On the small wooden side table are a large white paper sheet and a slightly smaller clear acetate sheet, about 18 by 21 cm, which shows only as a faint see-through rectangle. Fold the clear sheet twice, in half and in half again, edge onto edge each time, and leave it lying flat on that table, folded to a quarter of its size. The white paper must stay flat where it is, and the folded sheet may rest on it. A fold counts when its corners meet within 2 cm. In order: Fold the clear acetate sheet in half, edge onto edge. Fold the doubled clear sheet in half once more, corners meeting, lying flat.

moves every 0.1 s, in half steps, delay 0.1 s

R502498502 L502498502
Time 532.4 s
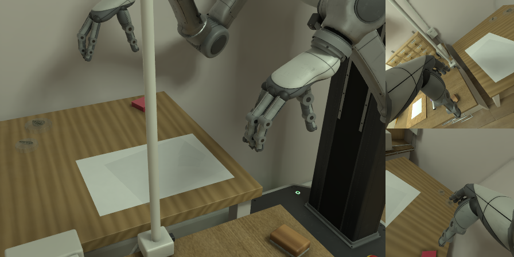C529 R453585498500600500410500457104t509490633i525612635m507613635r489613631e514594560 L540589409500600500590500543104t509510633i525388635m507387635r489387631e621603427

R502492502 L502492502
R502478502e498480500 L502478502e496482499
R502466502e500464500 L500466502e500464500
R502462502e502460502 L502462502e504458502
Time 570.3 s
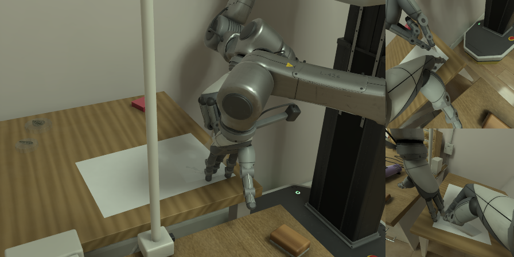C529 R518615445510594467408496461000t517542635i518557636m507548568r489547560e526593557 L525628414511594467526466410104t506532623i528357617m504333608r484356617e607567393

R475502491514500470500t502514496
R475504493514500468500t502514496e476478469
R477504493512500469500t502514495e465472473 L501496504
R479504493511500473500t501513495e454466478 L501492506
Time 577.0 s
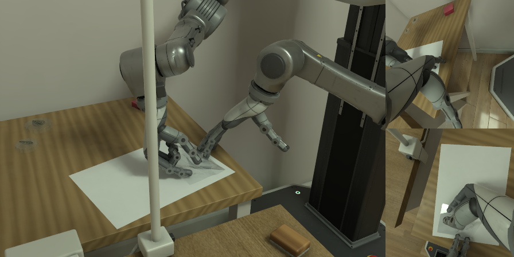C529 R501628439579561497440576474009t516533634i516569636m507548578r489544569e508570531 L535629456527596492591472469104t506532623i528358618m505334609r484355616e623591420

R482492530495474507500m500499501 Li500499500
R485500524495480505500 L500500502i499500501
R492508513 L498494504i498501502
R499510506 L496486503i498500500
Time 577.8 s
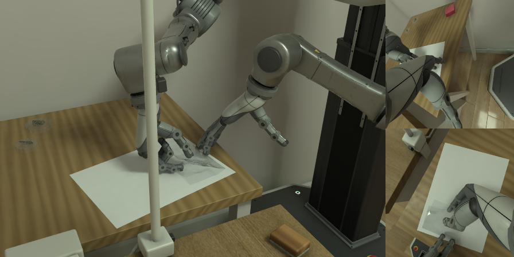C529 R496629445575565509442572461006t516534633i517566634m507547579r489543571e505570534 L534626456529595492591470471104t506532623i526357618m505334610r484356617e620591420

Rt500505499i501495499m500500497r500500497 L495484526500466500500
Rt499502500i500498500m500500497r500500497 L489486523500466500500
Rt499500501i500500501m500500497r500500497 L483488520498466500500
Rt499498501i499502501m500500497r500501497 L480490518498464500500
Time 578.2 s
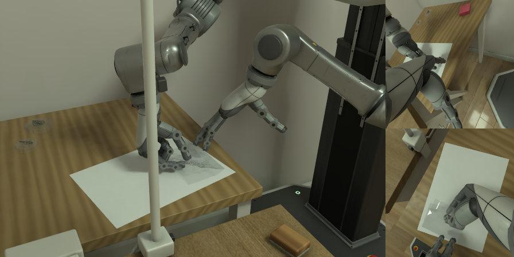C529 R496629445575565509442572461000t517541632i518560633m507547575r489543566e505570534 L533623461530595501595470494104t506532623i527357618m505334610r484356617e618596429

Rt499498501i499502501m500500497 L478492517500464500500
Rt499498501i499502501m500501499r500501499 L476494515500466500500
Rt499498501i499503501m499501501r500500501 L474496515500466500500
Rm499500503r500500503 L472500515498466500500
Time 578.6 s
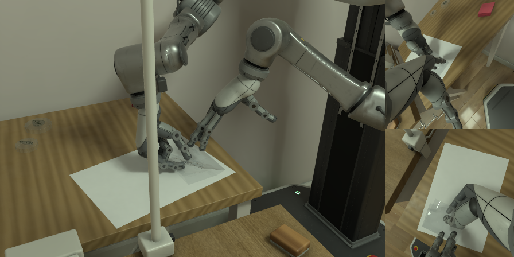C529 R496629445575565509442572461000t517539633i517561634m507547571r489544564e505570534 L529621464530595508594469516104t506532623i527357618m505334610r484356617e613599438

Rm500500504 L472502515498466500500e467506534
Rr500500503 L472506515500466502500e468500516
Rt500499500m500500503 L472510515500466502500e467496502
Rr500499502 L478514511500474500500e474496499
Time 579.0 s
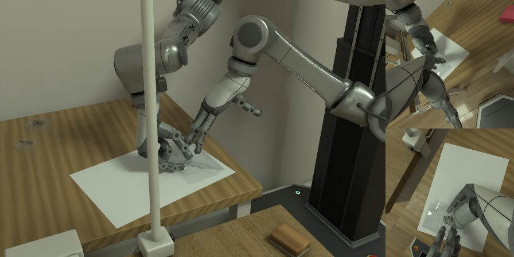C529 R496629445575565509442572461002t516537634i517564635m507547575r489544567e505570534 L522622468527595516585469543104t506532623i527357618m505334610r484356617e607601445

Rm500500502 L487518504500488500500e488498498
Rr500500502 L496518499e500498498
Rt499496501i499505501m500500502r500500503 L498518498e504500497
Rm500500502 L500516500e504500499
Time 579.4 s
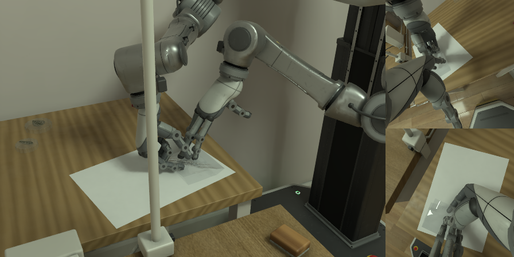C529 R496629445575565509442572461003t516536634i517564635m507547577r489544569e505570534 L518626469525595519579469553104t506532623i527357618m505334610r484356617e604600445

Rt499496500 L502514502e504500499
Rm500500501 L507508505
Ri500502500 L513504508
L517504510
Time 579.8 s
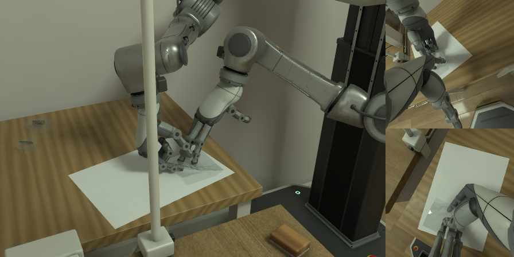C529 R496629445575565509442572461009t516532634i516568635m507547580r489544571e505570534 L518628469524595518579470553104t506532623i527357617m505334609r484356616e605600445

Ri500503500 L519502512r500501501
L518502514
L518502514
Ri499504500 L515500512
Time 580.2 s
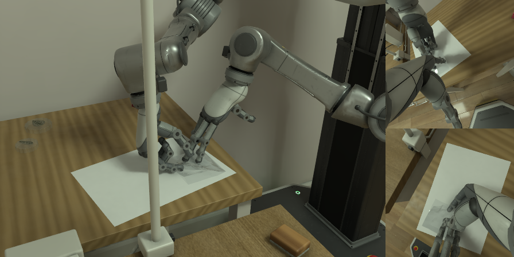C529 R496629445575565509442572461010t515532634i517568635m507547580r489544571e505570534 L521629471523596518580471553104t506532623i527357617m505334609r484354615e608601446

hold
Ri499504501
hold
hold
R500498502500504500500 L504502499500504498500
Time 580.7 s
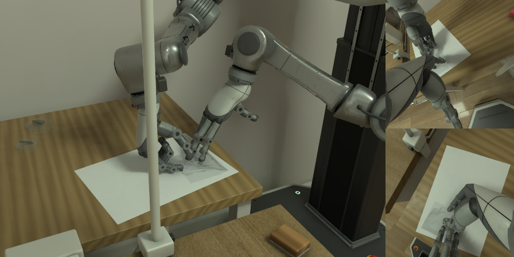C529 R496629445575565509442572461010t515532634i516569635m507547580r489544571e505570534 L523629472524595518580470553104t506532623i527357617m505334609r484354615e609601447

R498498502500510500500i499504501 L507502493500510498500
R496500501500514500500 L510500487502514498500
R494500501500516500500 L512500483502516498500
R494500501500516500500 L510500483500516498500
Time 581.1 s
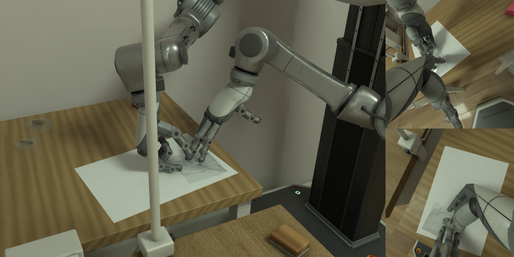C529 R496629445576565503439572466010t515532634i516569635m507547580r489544571e506571535 L524629470525596516583470547104t506532623i527357617m505334609r484354615e610601444

R494500503500516500500 L508500485500514498500
L505500491502510498500
hold
Ri499505501
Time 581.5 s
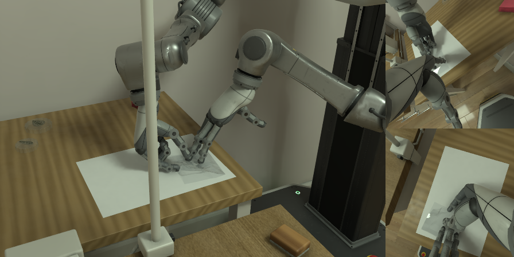C529 R495629445576565497437572471010t515532634i516569635m507547580r489544571e506572537 L525629467526595514587470539104t506532623i527357617m505334610r484355616e612599439

L502502500500498498500
hold
L502500502
L502494502
L500486500
L500480500
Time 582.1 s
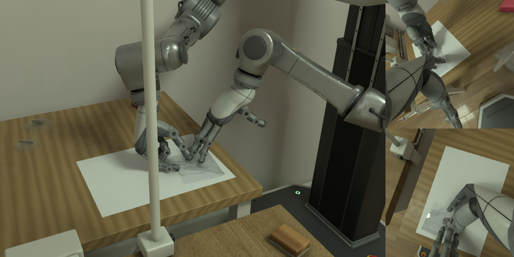C529 R495629445576565497437572471010t515532634i516568635m507547580r489544571e506572537 L525628467526595514587470539104t506532623i527357617m505334610r484355616e612599439

Ri499506501 L502476502
R502494502 L507474493500512498500
R500488502 L513472477500526500500
R492482497 L519470464500534500500
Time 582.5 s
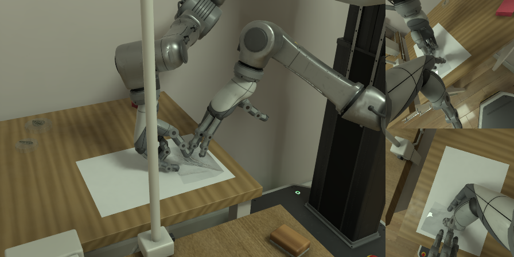C529 R495628445576565497437572471011t515532634i516571636m507547580r489544571e506572537 L526623465528595513589469534104t506532623i527357618m505334610r484356617e611599438

R483476492500500502500i500501500 L524470455500534500500e513472429
R473460489497498512500i500497499e479476493 L527470445500534500500e522466424
R470446486491496523500i501496499 L530470437500534500500
R472434480488496529500 L533472430500536500500
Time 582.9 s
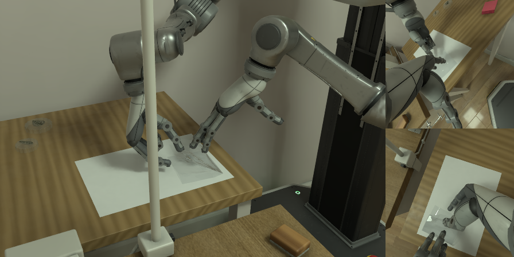C529 R490622442572570496433567469012t515532634i516572636m507547580r489544571e504569537 L531617454530595505595470510104t506532623i527357618m505334610r484356617e615593424

R476430479488496529500i500498500 L538474424500534498500
R485434476491496525500 L539476416500532498500
R491444479493496521500 L537478414500530500500
R496466487494498513500 L534480426500526500500
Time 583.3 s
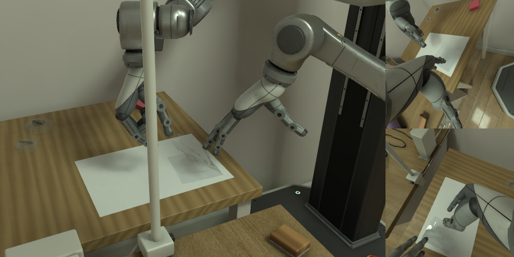C529 R484608437557582492422550463011t515532634i516569636m507547580r489544571e500566537 L539612437531595497594469485104t506532623i527357618m505334610r484356617e625583408

L528484441500520500500
R499496504 L516490466
L505496489
L500498500498500500500
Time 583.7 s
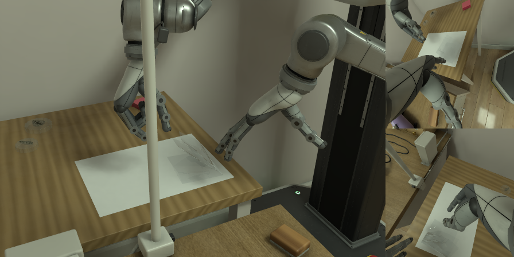C529 R484606436553584491420546461011t515532634i516569636m507547580r489544571e499565537 L544609426530595494592470474104t506532623i527357618m505334610r484356617e633573398

hold
hold
R500502516498490498500t499496500i500504500
R496506532498480498500t499493500i500507500
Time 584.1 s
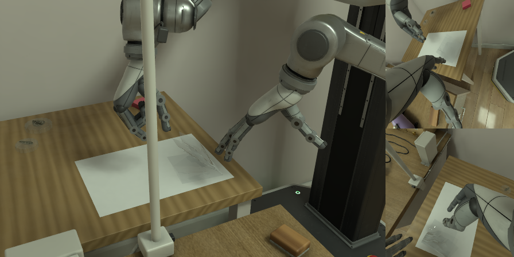C529 R484606436553584491420546461011t515532634i516569636m507547580r489544571e499565537 L544609425530595493592470474104t506532623i527357618m505334610r484356617e633573398

R492512543497474496500t499493500i500508500
R494518548495468493500
R498526546495464493500
R501530540495464493500 L503498506500498500500
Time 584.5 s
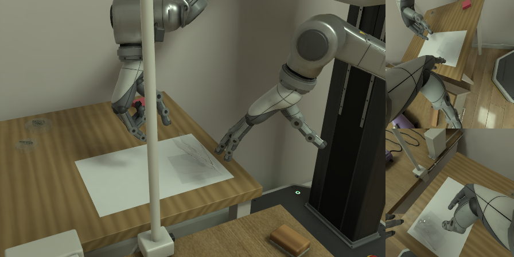C529 R483609445557582501433548444022t514524634i516577636m507547580r489544571e496566544 L543609426530595493592470474104t506532623i527357618m505334610r484356617e633573398

R506534535495464493500 L505494521500490502500
R508534531495464493500 L509490539499482504500
R511534528495464493500 L504490563499474506500
R515536524495466495500 L492492580499466508500
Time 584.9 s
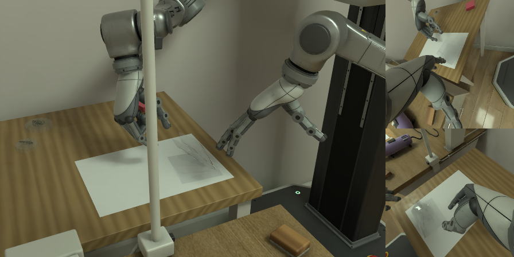C529 R483616452559580512450548428022t514524634i516578636m507547580r489544571e495567548 L544608430529596495594471481104t506532623i527357618m505334610r484356617e634575401

R525538523495470495500 L477498584501464508500
R533538522497476496500e507510509 L469508583501466508500
R532530518498486498500 L462518580499468506500
R523520511 L458528575499468506500
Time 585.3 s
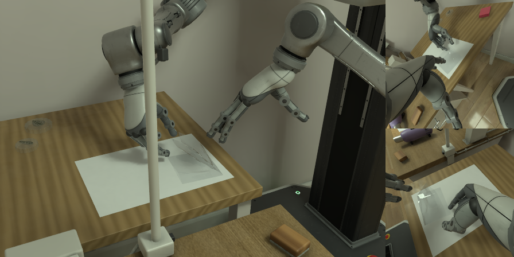C529 R488624457558578523469547417022t514524634i516578636m507547580r489544571e496568550 L540609447523597502597477505104t506532623i527357618m505334610r484356617e627588415

R513518506 L455540567499468508500
R506516503 L456550557499470508500
R500510502 L461562539499480506500
L467572522499490504500
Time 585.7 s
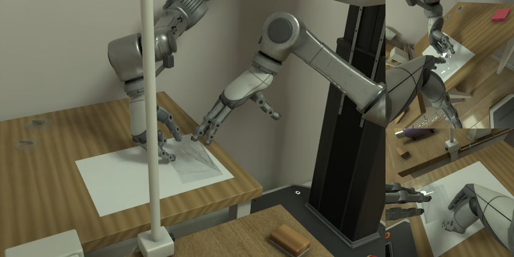C529 R491628458558578524471547416022t514524634i517576635m507547580r489544571e498570551 L530617461517598507594481529104t506532623i527357618m505334610r484356617e619597431

R501504504 L477564505
Ri499504501 L486548498
Ri498505501 L496530498
L504516501
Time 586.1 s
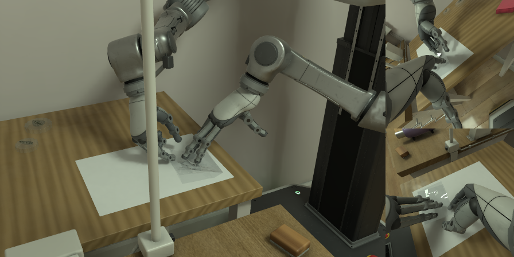C529 R491629458558578523471546416021t514524634i517575635m507547580r489544571e498570551 L524631463516598507593483533104t506532623i527357618m505334610r484356617e619599436

Ri498506501 L510506503
Ri498507501 L512504503
L514502504
Ri498508501 L513500506
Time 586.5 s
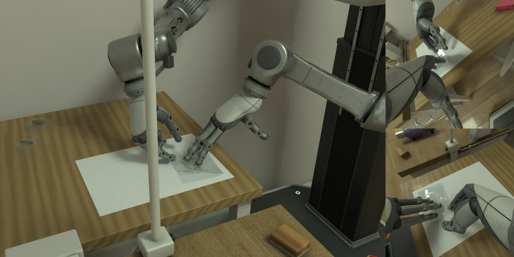C529 R491629458558578523471546416021t514524634i517575635m507547580r489544571e498570551 L526632464515599507593484533104t506532623i527355616m505334610r484355616e621599436

L513500506
Ri498509501 L514500504
hold
Ri497510501
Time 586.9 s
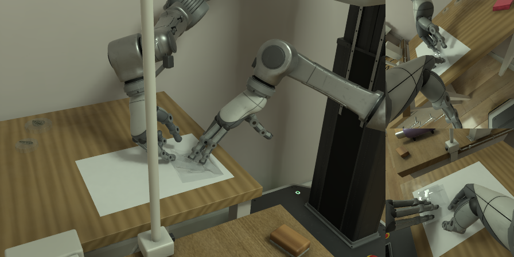C529 R491628458558578523471546416021t514524634i517575635m507547580r489544571e498570551 L528632465515599507593484533104t506532623i528356617m505334610r485353615e623599437

hold
Ri497510501
Ri497511501 L502500502
L500494502
Ri498512500 L498486500
L496478498
Ri498513501 L494472497
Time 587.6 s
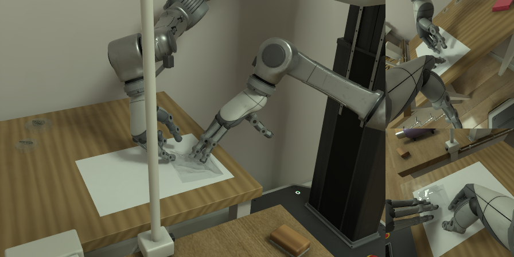C529 R491628458558578523471546416021t514524634i516575635m507547580r489544571e498570551 L528631465515599507593483533104t506532623i527357617m505334610r485355616e623599437

Ri497513501 L502466488501512496500
L509462475501526494500
Ri497513501 L517464460501530492500
L520464450501530492500e501464426
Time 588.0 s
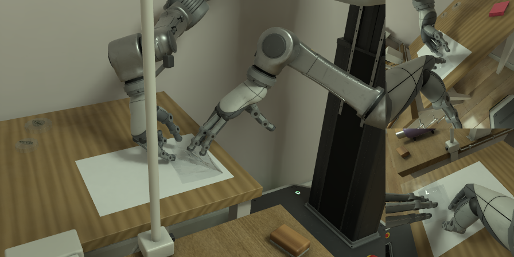C529 R491628458558578523471546416022t514524634i516576635m507547580r489544571e498570551 L528625463517598506595482527104t506532623i527357618m505334610r484356617e620597432

Ri497514502 L525464443501532492500
L528466435499532492500
L529468427499530492500
Ri497515501 L532470421501528492500
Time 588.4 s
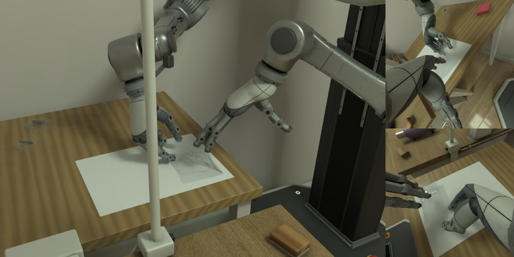C529 R491628458558578523471546416021t514524634i516576635m507547580r489544571e498570551 L534617449524597501597476501104t506532623i527357618m505334610r484356617e623589415

Ri497516501 L534472420501526494500
L534474422501524494500
L529478433501520494500
Ri498517500 L521484448501514496500
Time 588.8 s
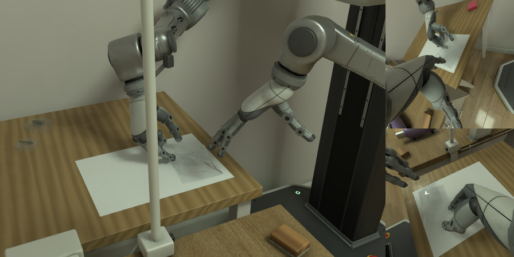C529 R491628458558578523471546416021t514524634i516576636m507547580r489544571e498570551 L540611434528596496595472484104t506532623i527357618m505334610r484356617e630575400

L511492473500508498500
hold
Ri497518500 L500498500
Ri497518501
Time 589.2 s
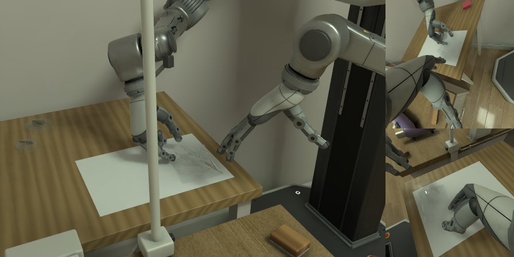C529 R491628458558578524471546416022t514524634i517576635m507547580r489544571e498570551 L544609425530595494592470474104t506532623i527357618m505334610r484356617e634569395

L501498504498498500500
Ri497518501 L502496516498490502500
L504492533499482504500
Ri497519501 L500492550501476504500
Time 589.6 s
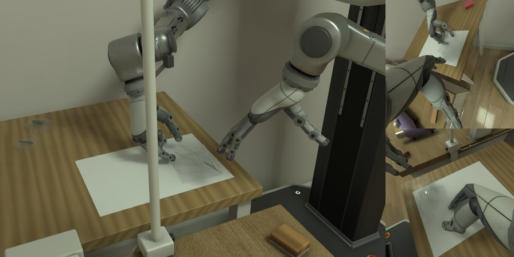C529 R491628458558578524471546416022t514524634i516576635m507547580r489544571e498570551 L545608427529595495593470480104t506532623i527357618m505334610r484356617e634570396

L494496562499470506500
L485502567499466506500
L478510566499466506500
Ri497519500 L470520563499466508500
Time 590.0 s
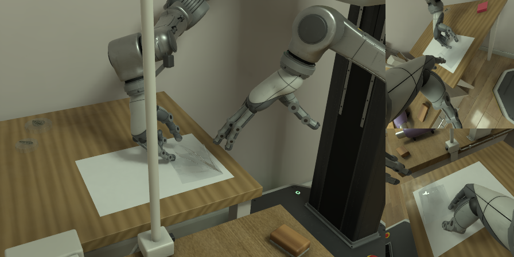C529 R491628458558578524471546416022t514524634i516577635m507547580r489544571e498570551 L543608438526597501597474498104t506532623i527357618m505334610r484356617e631580405

L466528558499466508500
Ri497520500 L465540554499468506500
Ri497520501 L462550546499470506500
L464560530499478506500
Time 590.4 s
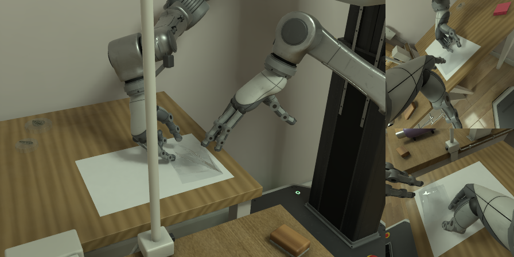C529 R491628458558578524471546416022t514524634i516577635m507547580r489544571e498570551 L535615452520598507594479526104t506532623i527357618m505334610r484356617e625591420

L470566516499490504500
L481552504
Ri497520500 L490532499
L495520495
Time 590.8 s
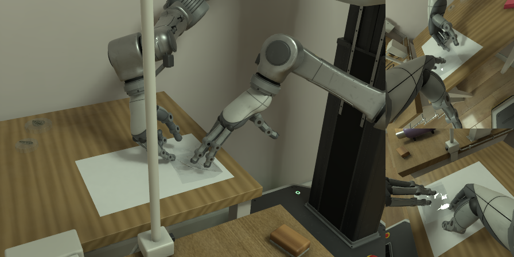C529 R491628458558578523471546416022t514524634i516577636m507547580r489544571e498570551 L529627455517598508593481533104t506532623i527357618m505334610r484356617e623596428

Ri497521500 L496518498500498500500
L500516500
L504516501
L508510503
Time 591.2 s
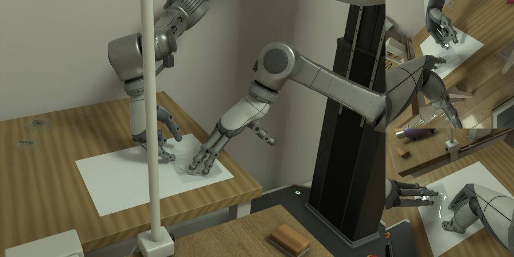C529 R491628458558578523471546416022t514524634i516577635m507547580r489544571e498570551 L529631454517598508592481534104t506532623i527357617m505334610r484356617e624596429

L512506503
Ri496521500 L514504504
L514502504
L513502506
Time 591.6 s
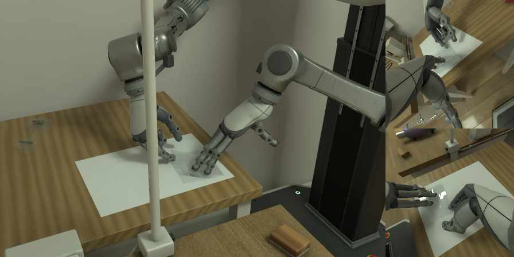C529 R491628458558578523471546416022t514524634i516577635m507547580r489544571e498570551 L530631455516598508593482534104t506532623i528355615m505334610r484354615e626596430

L513504506
Ri496522500 L512504503
hold
hold
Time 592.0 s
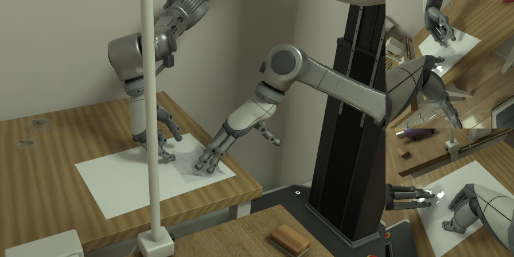C529 R491628458558578523471546416022t514524634i516577635m507547580r489544571e498570551 L532631456516598507593483533104t506532623i528353614m505334610r485354615e628596430

hold
L506502499
L508502497
L511504495
L511504495
hold
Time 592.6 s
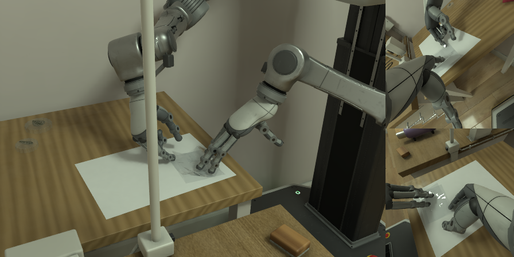C529 R491628458558578523471546416022t514524634i516577635m507547580r489544571e498570551 L533631455516598507593483533104t506532623i529353614m505334610r485354615e629596429

Ri497523499 L506504499i498504504
hold
hold
L500496500i497503503
Ri496522500 L496488499
